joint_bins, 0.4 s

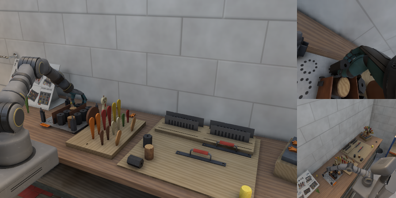R joints -23 58 4 63 -48 48 86, 628 181 76, -1 -1 -100, 86 -52 0, 34, tips 12 16 105, 18 62 105, 3 62 105. Torso joints 583. Base. Camera -409 -761 657, 84 39 -38, 42 -91 1

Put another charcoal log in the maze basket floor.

128 128 128 128 128 128 128 132 127 116 130 128 136 129 128 136 129 128 128 128 128
